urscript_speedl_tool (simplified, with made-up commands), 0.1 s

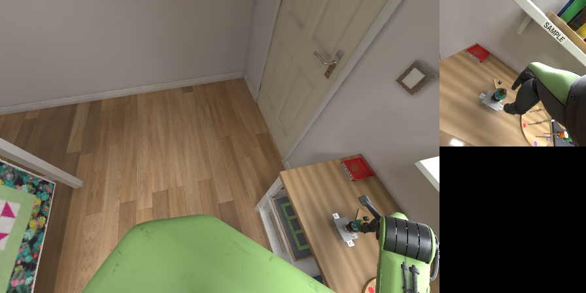R 454 581 68, 0 100 1, 97 0 25, 25, tips 15 19 125, 15 75 126, 6 44 74, -10 40 66. Base. Camera 789, 0 86 51, 100 0 0

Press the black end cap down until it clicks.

speedl(in_tool([-0.008, -0.037, -0.026, 0.02, -0.08, -0.06]), a=5)
rq_move(189)
set_thumb([0.000, 0.000, 0.000])
set_index([0.000, 0.000, 0.000])
set_middle([0.000, 0.000, 0.000])
set_ring([0.000, 0.000, 0.000])
set_base([0.000, 0.000, 0.00])
